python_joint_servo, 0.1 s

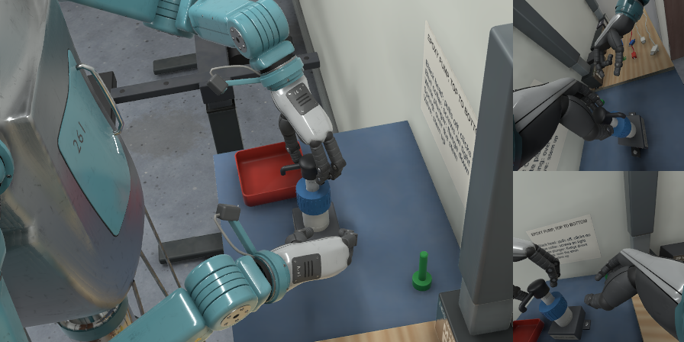R joints -9 16 -10 124 31 -50 50, 409 -108 172, 22 79 -57, 97 -26 0, 20, tips 15 22 125, 16 71 125, 6 44 74. L joints 44 24 -55 110 47 -75 8, 409 15 187, -1 0 -100, -55 84 0, 42, tips 15 -18 124, 21 -75 125, 4 -76 125. Torso joints 525. Camera 337 -719 955, -1 70 -72, 98 -12 -13
right.servo_j([-0.152, 0.287, -0.171, 2.172, 0.548, -0.871, 0.876])
right.gripper.move(0.020)
right.move_thumb(0.015, 0.022, 0.125)
right.move_index(0.016, 0.071, 0.125)
right.move_middle(0.006, 0.044, 0.074)
left.servo_j([0.776, 0.421, -0.958, 1.928, 0.825, -1.317, 0.145])
left.gripper.move(0.042)
left.move_thumb(0.015, -0.018, 0.124)
left.move_index(0.021, -0.075, 0.125)
left.move_middle(0.004, -0.076, 0.125)
torso.move(0.525)

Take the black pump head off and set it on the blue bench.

right.move_thumb(0.015, 0.021, 0.124)
right.move_index(0.015, 0.071, 0.125)
right.move_middle(0.006, 0.044, 0.075)
left.gripper.move(0.033)
left.move_thumb(0.015, -0.023, 0.124)
left.move_index(0.021, -0.072, 0.125)
left.move_middle(0.004, -0.071, 0.125)
